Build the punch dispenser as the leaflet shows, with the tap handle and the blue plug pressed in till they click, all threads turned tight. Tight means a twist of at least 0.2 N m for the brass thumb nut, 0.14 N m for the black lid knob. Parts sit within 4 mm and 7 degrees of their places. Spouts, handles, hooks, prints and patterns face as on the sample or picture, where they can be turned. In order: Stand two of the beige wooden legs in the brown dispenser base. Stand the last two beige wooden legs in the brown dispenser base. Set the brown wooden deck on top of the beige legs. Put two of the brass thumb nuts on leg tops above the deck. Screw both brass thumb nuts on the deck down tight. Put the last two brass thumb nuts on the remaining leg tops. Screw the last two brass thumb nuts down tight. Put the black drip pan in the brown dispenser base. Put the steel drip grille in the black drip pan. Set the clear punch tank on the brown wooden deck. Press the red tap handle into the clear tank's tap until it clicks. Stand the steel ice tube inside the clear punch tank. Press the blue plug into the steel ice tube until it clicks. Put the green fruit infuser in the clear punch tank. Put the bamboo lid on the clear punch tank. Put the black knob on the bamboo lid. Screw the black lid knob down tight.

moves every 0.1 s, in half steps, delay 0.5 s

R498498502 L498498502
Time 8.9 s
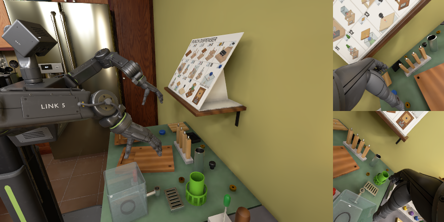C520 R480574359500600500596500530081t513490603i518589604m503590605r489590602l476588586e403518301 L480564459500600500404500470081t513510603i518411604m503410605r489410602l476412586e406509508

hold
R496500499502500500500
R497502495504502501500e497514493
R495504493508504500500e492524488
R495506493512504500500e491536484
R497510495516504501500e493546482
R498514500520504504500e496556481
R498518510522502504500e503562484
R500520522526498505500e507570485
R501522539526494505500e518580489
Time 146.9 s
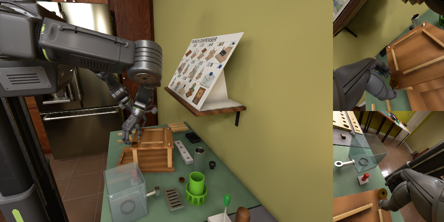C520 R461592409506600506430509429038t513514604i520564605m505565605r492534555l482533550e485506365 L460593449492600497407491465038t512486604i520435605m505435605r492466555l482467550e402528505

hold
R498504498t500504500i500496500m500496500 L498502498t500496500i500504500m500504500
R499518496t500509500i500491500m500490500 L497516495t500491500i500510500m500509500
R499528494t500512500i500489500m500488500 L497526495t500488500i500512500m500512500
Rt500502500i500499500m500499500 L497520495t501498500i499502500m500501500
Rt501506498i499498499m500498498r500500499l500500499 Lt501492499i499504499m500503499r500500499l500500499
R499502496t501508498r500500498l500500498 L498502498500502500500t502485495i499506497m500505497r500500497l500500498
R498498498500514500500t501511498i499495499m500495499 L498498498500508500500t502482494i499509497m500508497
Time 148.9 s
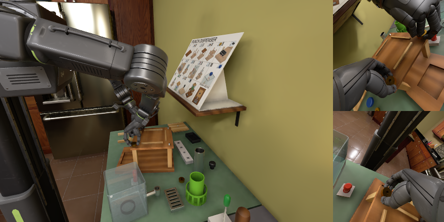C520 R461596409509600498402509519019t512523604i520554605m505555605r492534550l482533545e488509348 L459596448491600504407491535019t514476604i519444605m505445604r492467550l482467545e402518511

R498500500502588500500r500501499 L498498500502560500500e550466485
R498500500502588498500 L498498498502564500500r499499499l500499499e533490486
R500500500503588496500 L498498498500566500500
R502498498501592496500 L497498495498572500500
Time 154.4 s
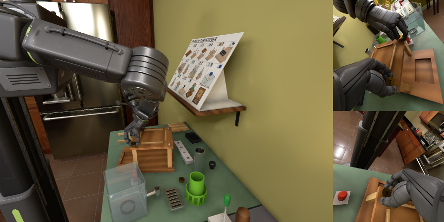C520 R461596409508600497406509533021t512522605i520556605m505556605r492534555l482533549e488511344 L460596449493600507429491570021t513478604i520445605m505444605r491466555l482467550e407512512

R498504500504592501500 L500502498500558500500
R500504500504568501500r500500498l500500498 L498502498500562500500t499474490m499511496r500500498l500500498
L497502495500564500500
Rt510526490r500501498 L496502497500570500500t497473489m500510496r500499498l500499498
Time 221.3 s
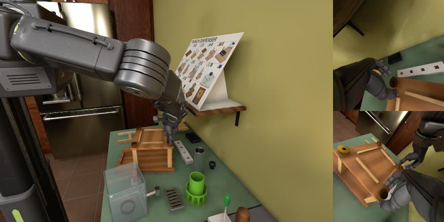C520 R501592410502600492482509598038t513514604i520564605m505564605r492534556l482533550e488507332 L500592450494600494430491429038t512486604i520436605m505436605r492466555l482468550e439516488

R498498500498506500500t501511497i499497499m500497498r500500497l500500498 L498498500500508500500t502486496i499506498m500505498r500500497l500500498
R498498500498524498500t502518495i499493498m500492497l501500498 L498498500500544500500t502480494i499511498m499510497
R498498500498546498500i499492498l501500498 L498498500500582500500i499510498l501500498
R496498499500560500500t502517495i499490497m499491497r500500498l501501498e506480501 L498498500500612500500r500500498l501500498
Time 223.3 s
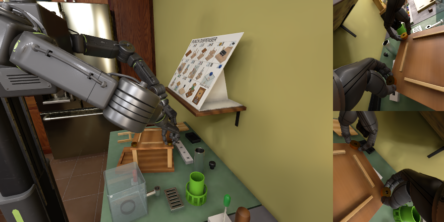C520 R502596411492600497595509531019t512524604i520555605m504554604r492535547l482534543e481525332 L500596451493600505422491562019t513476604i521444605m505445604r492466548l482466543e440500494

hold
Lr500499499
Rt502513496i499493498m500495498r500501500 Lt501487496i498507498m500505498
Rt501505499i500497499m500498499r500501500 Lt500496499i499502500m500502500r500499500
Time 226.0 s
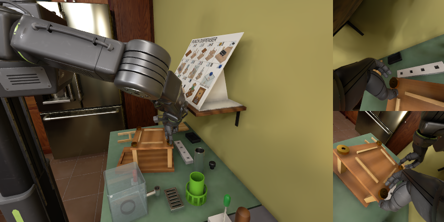C520 R502592411502600492482509598038t513514604i520564605m505565605r491534555l482533550e488508332 L500592450494600493430491429038t513486604i520435605m505435605r492466555l482467550e439516488

R496498499
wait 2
R498514500t500502500i500498500m500498500 L496512497500500498500t500498500i500502500m500502500e508498491
R498526500t500508500i500493500m500493500 L494524497t500492500i500508500m500507500e513498486
R496524499t500512500i500488500m500489500 L496522497t500488500i500512500m500511500e512494488
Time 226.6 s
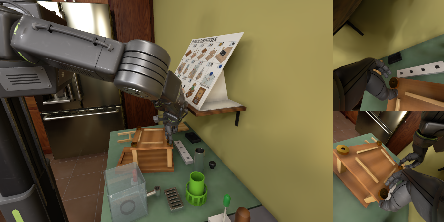C520 R501593411502600492482509598038t513514604i520564605m505565605r491534555l482533550e488508332 L500593451493600494430491429038t513486604i520435605m505435605r492466555l482467550e439516488

Rt500506500i500494500m500494500 Lt500497500i500504500m500504500
R498502500t500505499r500500499 L498500500t500494499i500503499m500502499
R498500500498506500500t501511497i499497498m500497498r500500498l500500498 L498498500500508500500t501489497i499504498m500503498r500500498l500500498
R498500500498524500500t502518494i499493497m500494497l501500498 L498498500500542500500t502484496i499507498m500507498l501500498
R498498500498546498500r500500497 L500498500500582500500i499507498m500507498r500500497
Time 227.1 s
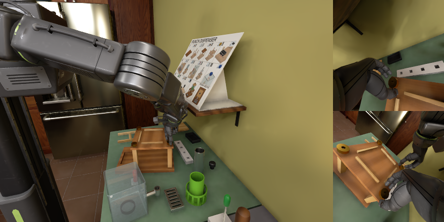C520 R501594411502600491482509598034t513516604i520562605m505563605r491534555l482533550e488509332 L500594450494600494430491429034t513484604i520438605m505437605r492466555l482467550e439516487

R498498500500560498500t502517495i499491498m500492498l501501498e505480497 L498498500502612500500t501485496i499509498m500508498l501499498
R496498499502566500500r500500498 L496498499500622498500t500484495i499509498r500500498
R496498499502566500500r500500498l500500498 L496498497500618498500r500500498l500500498
R498498500502564500500m499492497r500500498l500500498 L496498497500606500500m500508497r500500498l500500498
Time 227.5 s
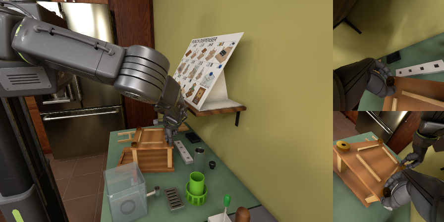C520 R501596411501600491483509598022t513522604i520556605m505557605r491534555l482533550e488510333 L500596450494600494429491430021t513477604i520444605m505443604r492466555l482467549e440515487

R500498500502566498500 L498498498500588500500t499484494r500500498e516452501
R502498498502572498500r500500498l500500498 L498498500500574500500
R502498498500584498500 L498498500498562500500r500500498l500499498e520464490
R502498498500596498500 L498498500498554500500e519472487
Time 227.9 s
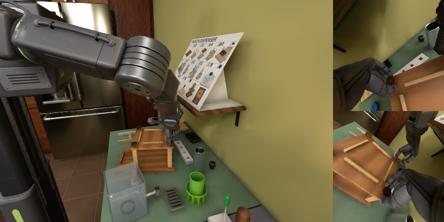C520 R501596411499600490511510599019t512524604i520556605m506556605r492534552l483533547e488507332 L500596450491600498403491476019t514476604i520444605m505444605r492466552l483467547e437511493

R500498498500610498500r500501498l500501499e479556525 L498498498500550500500e521476484
R500498498500614498500e484546542 L498498500500546498500r500499499l500499499e517482485
R498498500500586498500 L498496500500532498500
R498498500500550498500
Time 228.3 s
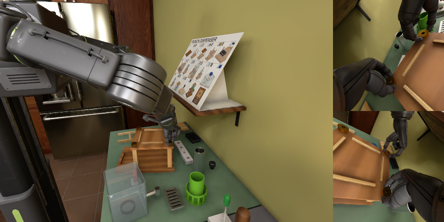C520 R501596411496600492547509588019t512524604i520555605m505556604r492534550l482533545e485514328 L500596450492600503405491530019t514476604i520445605m505444604r492467550l482467545e438503495

R498498500t503514496i498493498m500494498r500501499l500501499 L496498497
Rt503512497i498494499m500495499 Lt499484495r499499499
Rt503511497m500496499
Rr500501500
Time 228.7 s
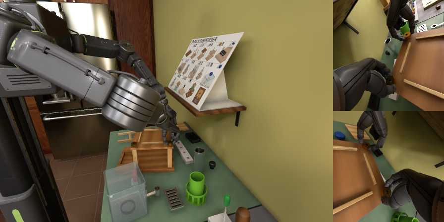C520 R502596410492600496588509547019t512524604i520555605m505556604r492534548l482534544e482524330 L500596450493600505418491557019t514476604i520445605m505444604r492466548l482466543e440499493

Rt501506499i500497499m500498499 Lt499492498i500504499m500504499
Rt499500500i500500499m500500499r500499500 L498498500t501500500i500499500m500501500r501501500
Rt500499500i500501500m500501500r500499500 Lt500501500m500499500e493510505
Rt500499500i500502500m500502500 L496498501500500498500t500501500i500498500m500498500
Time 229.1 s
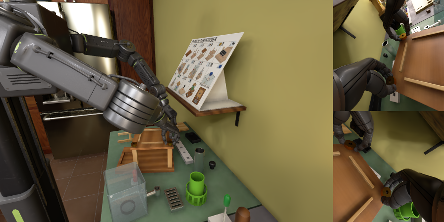C520 R502596410492600498596509526020t512523604i520556605m505556605r492535547l482535543e481526333 L500596450494600505423492563019t514476604i520445605m505444604r492465548l482465543e441499493

R498490500500494500500t500498500i500502500m500502500 L494492499500492498500t500501500i500498500m500497500e490508510
R498478500500480500500t500498500i500503500m500503500 L494478497500480500500t500502500i500497500m500497500e485504515
R498474500500452500500t500493500i500506500m500506500r500500502l500499501 L495474495500462500500t499507500i500493500m500493500r499500503l500501503e473518523
R496480497500418500500r500499505l501498505 L497480495500442500500t499507500m500495500r499501503
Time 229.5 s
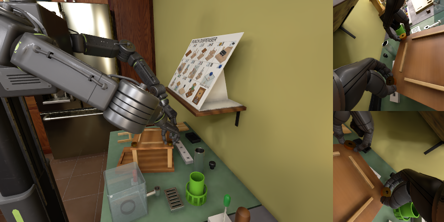C520 R502596411492600497596508526021t513522604i520556605m505556605r492536547l482535542e481526333 L500596450494600505423492563020t513477604i520445605m506444605r492465547l482465543e441499493

R496490499500392500500i500504500r500499504l500499503e520440467 L498488498500420500500r499500506l500502505
R496496497500380500500l501498503e526428483 L502494500500400498500m500499500r500500504l500500503
R496498497500380500500m500501500r500501503l500500503 L504496503500384498500r500500503l500500503
R498496500502386502500r500500503 L501498504501374496500r500500502e503560472
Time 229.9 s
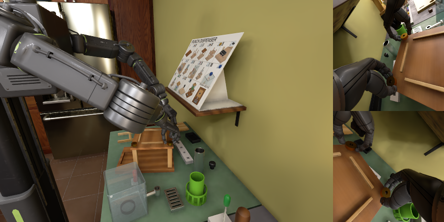C520 R502595411492600497595509530026t512520604i520559605m505559605r492535547l482535542e481525332 L500595450494600505420492560025t514479604i520442605m506441605r492466547l482465543e439500495

R500496500502394502500 L500498502501374496500r500500502e522542459
R506494501502404500500r500500502l500500501e514466533 L498498500500382498500
R506492501504414499500l500500501 L498498500500394498500l501500501e542512449
R500494500504438499500r500500501 L496498497500426500500
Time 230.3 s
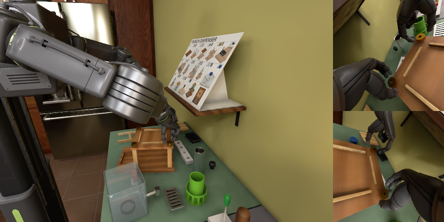C520 R501593411494600492566510575037t512514604i520564605m505564605r492534551l482533546e484516327 L500593450491600502403490524037t513485604i520436605m506436605r491466552l482467547e433508498

R496496499 L496498497502460500500
R496498499502486500500 Ll500501501
hold
hold
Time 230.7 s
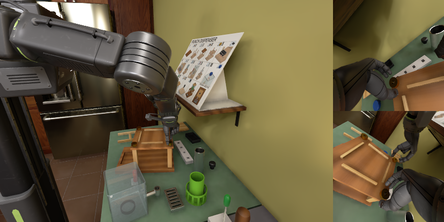C520 R501593410499599489509511599038t512514604i520564605m505564605r492534554l482533549e489504332 L500592451492600496411491455037t513486604i520435605m506436605r492466555l482466549e435516493

hold
L498498500
R496506499t500506500i500495500m500495500 L498506500t500495500i500505500m500505500e507494495
R496522501t500511500i500489500m500490500 L498522498t500489500i500511500m500511500e512494488
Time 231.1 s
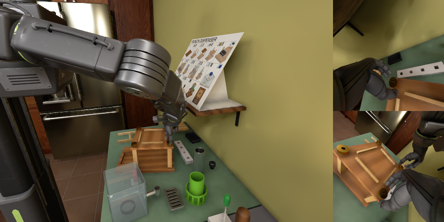C520 R501592410502600491482509598038t512514604i520564605m505564605r492534555l482533549e488507332 L500592450494600494430492429038t513486604i520435605m506436605r492466555l482467550e439516488

R496526501t500512500i500489500m500489500 L498526498t500491500i500509500m500509500e513494486
R496518501t500503500i500499500m500499500 Lt500495499i499502499m500502499l500500499e508498489
Rt501507498i500499499m500499499r500500499l501500499 Lt501489497i499504498m499504498r500500498l501500498
Rt501509497r500500497l501500498 Lt502482494i499507498m499507497
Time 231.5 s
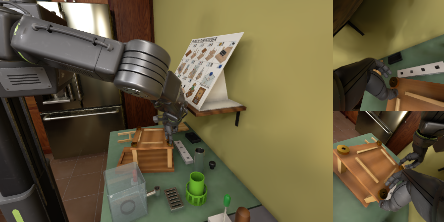C520 R501593411502600491482509598038t512514604i520564605m505564605r492534555l482533549e488508332 L500592450494600494430492429038t513486604i520435605m506436605r492466555l482467550e439516488

R498500500500514500500t501512497i499494499m500495499 L498500500500524500500i499508498r500500497l501500498
R498498502498536500500m500494499l500500498 L498498500500564500500t501484495m500508497l501500498
R498498502498554500500t501512498i499493499r500500498l500500498 L498498500500600500500i499508498m500509497r500500498
R498498502500564500500t502513497i499493498m500493498r500500498 L498500500500620500500r500500498l500500498
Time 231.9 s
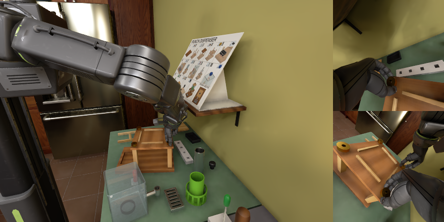C520 R501596411502600491482509598022t512521605i520556605m505556605r492534555l482533549e488510333 L500596450494600494430492429022t513478604i520444605m506444605r492466555l482467550e441515486

R496500499502566500500t502515496i499493498m500493498r500500498l500500498 L498500500500622500500t500484495m500508498r500500498l500500498e483458537
R498500500502566500500t503517495i499492498m500492497r499500498 L496500497498612500500
R500500500502566498500t503518494m500491497r499500498l500501498 L498498498498598500500t499484495r500500498l500500498e508448510
R502498498500568498500t504519494i499492498m500490497 L498498498498580500500
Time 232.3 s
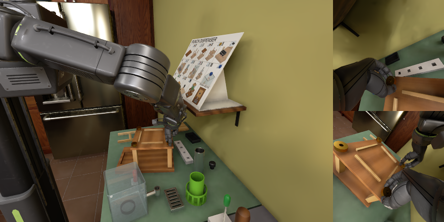C520 R501596411501600491489509599020t512523604i520556605m505557605r492534553l482533547e488509333 L500596450493600495422491438019t514476603i520444605m505444604r492466552l483467548e440515488

R502498498500578498500r500501498 L498498500500568498500e520458492
R500498498500590498500i499491497m499490496l500501499 L498500500500558500500r500499499l500499499e521468486
R500500498500604498500 L498500500500552500500e524468480
R500500498500616498500 L498498500500548500500e522478482
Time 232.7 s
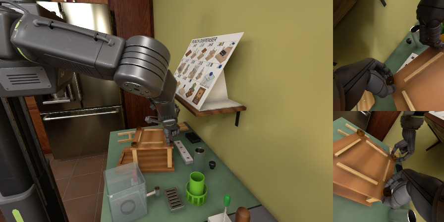C520 R501596411497600491525510596019t511524604i520555605m505556605r492534550l482533545e488507332 L500596450491600501400491500019t514476604i520445604m505444604r492467550l482467545e436508495

R500498498502602498500 L498498500500540498500
R498498498500568498500i498492498r500501499 Li499506498r500499499l500499499
hold
Rt504517495i498493498m500492497l500500499 L498500498500504500500
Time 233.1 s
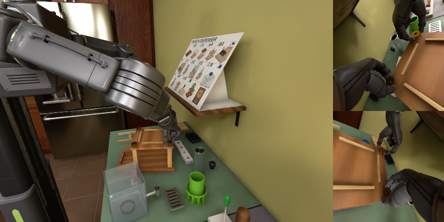C520 R501596411494600492563510577019t512524604i520554605m505556605r492535548l482534544e484517328 L500596450492600504410491542019t513476604i520445604m505444605r492466549l482467544e439501494

Rt503514496i499494498m500493498
Lr499499499
hold
hold
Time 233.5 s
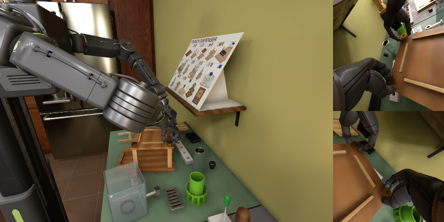C520 R501596411492600497595509531019t512524604i520554605m505556605r492535548l482535543e481525332 L500596450493600506422491562019t513476604i520445605m505444605r492466548l482466543e441499493

Rt502511497i499495499m500495498 Lt499487496i499505499m500506498
R498498500t501504499i500498499m500498499 L498498500t500496499i500502500m500502499
Rt500499500i500501500m500501500 Lt500501500i500499500m500499500e493510505
R498496500500498500500t500499500i500501500m500501500 L498496500500498500500t500501500i500499500m500499500
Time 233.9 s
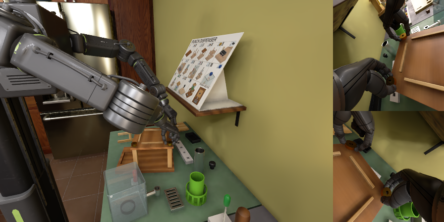C520 R501596411492600497596509526019t512523604i520555605m505556605r492536547l481535542e481526333 L500596450494600506423491563019t513476604i520445604m505444605r492465547l482465543e441499492

R498486500500488500500t500498500i500502500m500502500 L496486499500486500500t500501500i500498500m500498500e490502510
R498474500500470500500t500498500i500503500m500502500 L494476497500472500500t499502500i500498500m500497500e483504517
R498476500500436500500t500494500i500506500m500505500r500499501l500500501 L495476495500452500500t499506500i500494500m500494500r500500501l500500501
R496484497500404500500t500493500i500507500m500506500r500498503l500499503 L494484497500432500500t499507500i500493500m500494500r501502503
R496494499500382500500r500499505l501498504e524438472 L498492498500410498500r500502505l500501503
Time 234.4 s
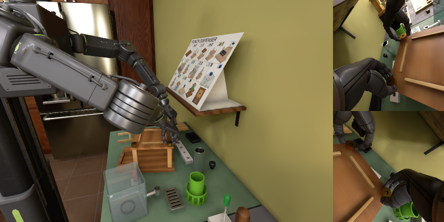C520 R501596411492600497596509527022t512522605i520556605m505557605r492536547l481535542e481526333 L501596450494600506423491563022t514478604i520444605m505444605r491464547l482465543e441499493

R496496499502376500500r500499504l500499504 L502496502501392496500m500497500r500501503l501503504
R498498500502382502500l500500502 L504496503501378496500r500500502l501502505e493564482
R500496498502390502500r500500502l500500501 L501498504501372496500r500499503e513550466
R504494499502400500500r500500502l501500501 L500498502500376498500e529536455
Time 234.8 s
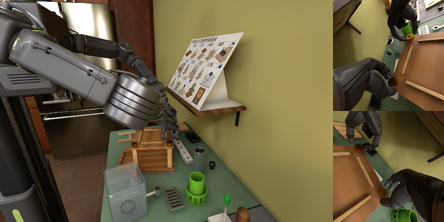C520 R501593411492600495587509548029t512518605i520560605m505561605r492535547l481535543e482523330 L500593450491600504413490549029t513481604i520440605m505439605r491464547l482465543e438500496

R506494499502408498500e506488523 L498498500500384498500l500500501e538522448
R504494501504426499500m501500500r500500502l500500501 L496498499500408498500r500500502l500500501e540506453
R498496502504452501500l500500501 L496498497502444498500
R496496499r500500502l500500501 L496498497502474500500
